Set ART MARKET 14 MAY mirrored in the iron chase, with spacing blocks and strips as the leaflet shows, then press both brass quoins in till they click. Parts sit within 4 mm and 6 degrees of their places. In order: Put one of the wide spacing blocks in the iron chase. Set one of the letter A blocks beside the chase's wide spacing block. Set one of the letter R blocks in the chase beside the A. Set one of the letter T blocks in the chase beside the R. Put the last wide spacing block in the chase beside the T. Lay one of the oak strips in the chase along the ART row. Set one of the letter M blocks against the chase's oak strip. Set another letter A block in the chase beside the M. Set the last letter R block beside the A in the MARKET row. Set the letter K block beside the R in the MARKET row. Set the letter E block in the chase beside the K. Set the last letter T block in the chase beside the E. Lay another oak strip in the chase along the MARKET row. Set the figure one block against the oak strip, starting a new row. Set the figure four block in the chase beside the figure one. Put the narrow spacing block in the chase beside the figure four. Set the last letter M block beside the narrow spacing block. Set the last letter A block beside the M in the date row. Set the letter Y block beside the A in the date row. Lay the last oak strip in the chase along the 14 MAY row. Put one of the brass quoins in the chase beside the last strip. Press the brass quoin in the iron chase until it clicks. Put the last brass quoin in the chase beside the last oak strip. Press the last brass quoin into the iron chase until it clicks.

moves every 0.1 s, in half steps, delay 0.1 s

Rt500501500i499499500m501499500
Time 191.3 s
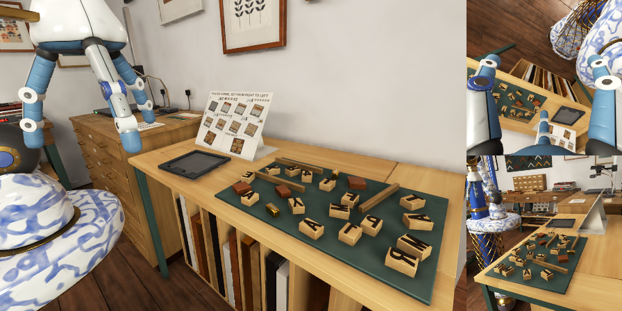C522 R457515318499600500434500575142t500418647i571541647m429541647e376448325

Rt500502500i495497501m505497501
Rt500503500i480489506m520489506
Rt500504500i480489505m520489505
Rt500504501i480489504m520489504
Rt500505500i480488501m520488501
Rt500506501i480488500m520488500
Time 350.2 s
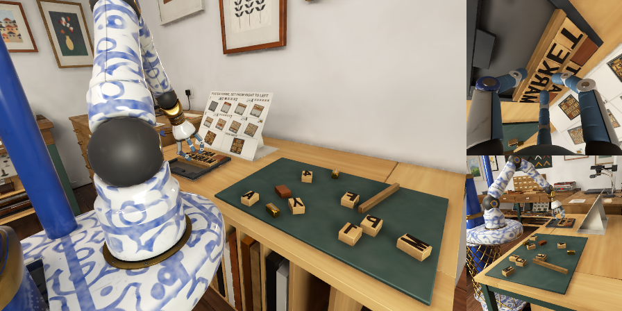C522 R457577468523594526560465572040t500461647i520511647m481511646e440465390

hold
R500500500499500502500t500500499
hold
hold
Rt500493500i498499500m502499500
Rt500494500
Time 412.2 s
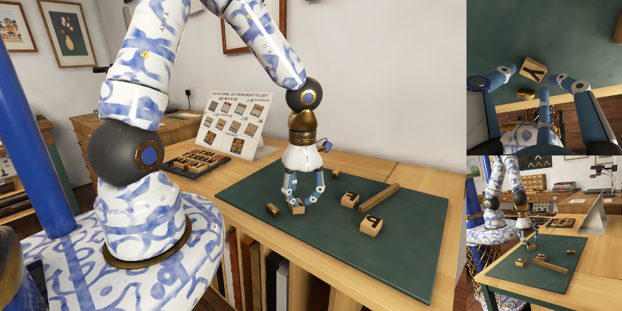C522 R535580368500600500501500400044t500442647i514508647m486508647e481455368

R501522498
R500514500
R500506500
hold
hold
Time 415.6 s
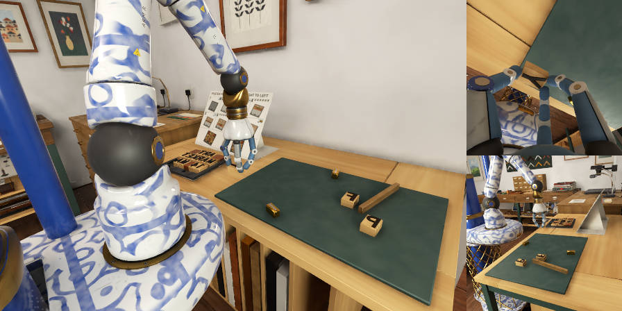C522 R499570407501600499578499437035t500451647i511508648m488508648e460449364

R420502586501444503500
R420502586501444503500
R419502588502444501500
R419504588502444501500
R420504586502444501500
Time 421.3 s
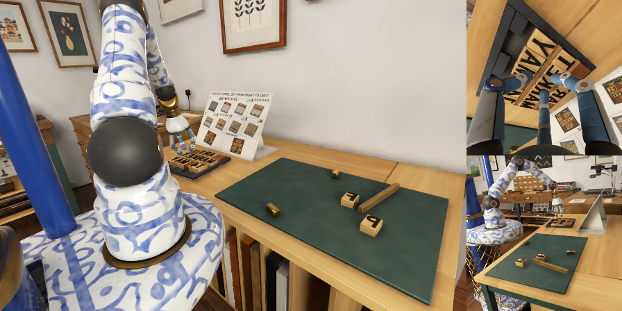C522 R449574468512598514555482582030t500473647i518511647m482511647e444467393

R599490441494478499500t500505500i501500500m500499500
R599492441494478499500t500505499i498499499m502498499
R602494440494478499500t500505499i496498499m504498498
R602496440493478501500t500501500i502501501m498502501
R601496442493478501500i501500500m500501500
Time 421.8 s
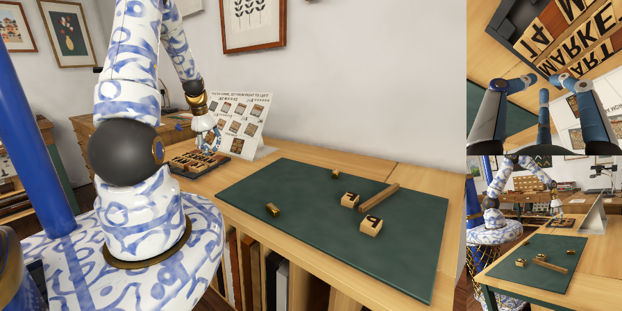C522 R476572452510599511536486592021t500479645i515508645m486508645e459459383

R601496442496478500500t500503499i497498499m503498499
R602498440496478500500t500500501i503502501m497501501
R602498440494478499500
R599498441494478499500
R599500441496478500500i502501501
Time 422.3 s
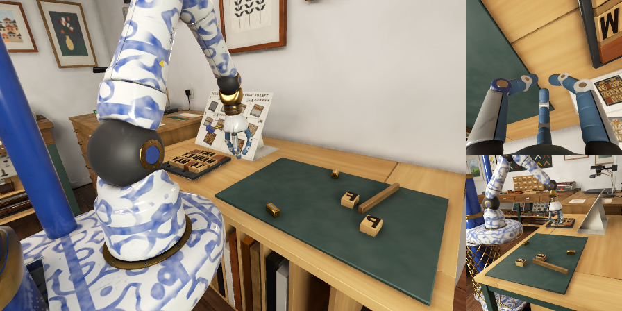C522 R504571435507599508515491598023t500479646i516509646m484509646e474456374

R602500440496478500500
R599500441496478500500
R598500443496478500500
R599502441496478500500
R602504440496478500500
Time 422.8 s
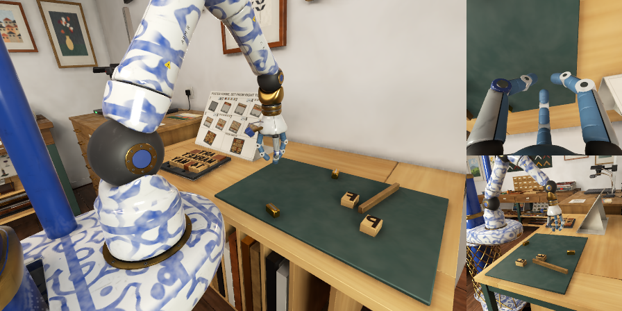C522 R532571418504600506494494600026t500479647i518510647m482510646e487458367

R600504439496478500500
R600504439496478500500
R599504441498478499500
R599506441498478499500
R599506441496478500500e553540486
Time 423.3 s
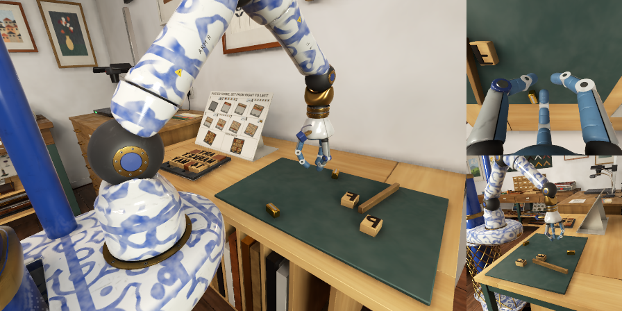C522 R560573401502600503472497596026t500479647i518510647m482510646e503465361

R599508441496478500500
R598510443497478501500
R587512448498482499500
R572514458498486499500
R551514471498488499500
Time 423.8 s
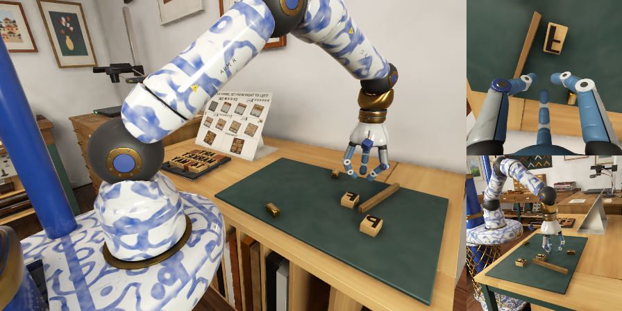C522 R587575385500600501453499589026t500479647i518510647m482510646e519479356

R531514481
R513508493501498498500
hold
R500500500
R500500500498500499500
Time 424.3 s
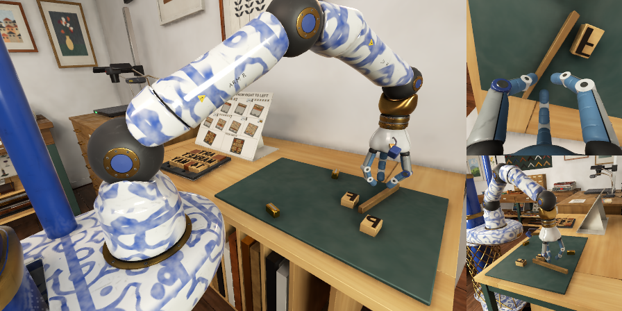C522 R594578381499600500448499586026t500479647i518510647m482510646e524485354

hold
Rt500497499i498499500m502499500
Rt500497499
Rt500497500
Ri498499500m502499500
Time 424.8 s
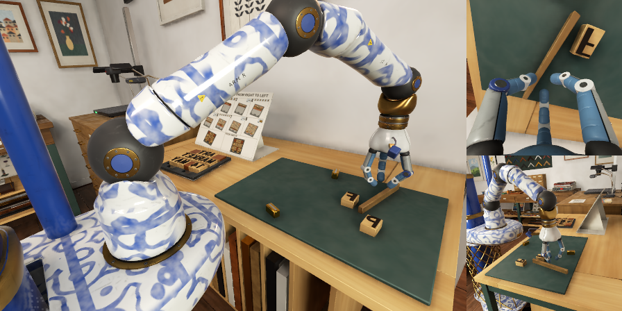C522 R594578381500600500448500586026t500477646i517510647m483509646e524485354

hold
Ri498499500m502499500
Ri498499500m502499500
Ri498499500
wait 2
R503510499
R505520498
R503526499
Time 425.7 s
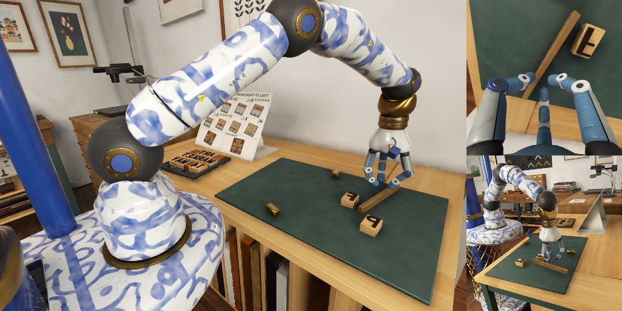C522 R595579381500600500448500586021t500475647i514508647m486508646e524486354

R500528500
R500522500
R500514500
R500506500
hold
